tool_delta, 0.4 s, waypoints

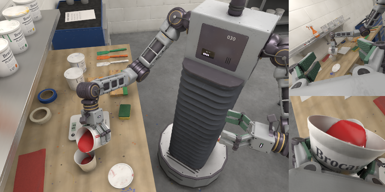R -221 792 493, 7 87 -49, -84 31 44, 104. L 272 569 409, -89 7 46, 46 22 86, 112. Camera 933, 0 72 69, 100 0 0

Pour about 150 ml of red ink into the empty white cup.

R500500498500500500495 L500500500500500500500
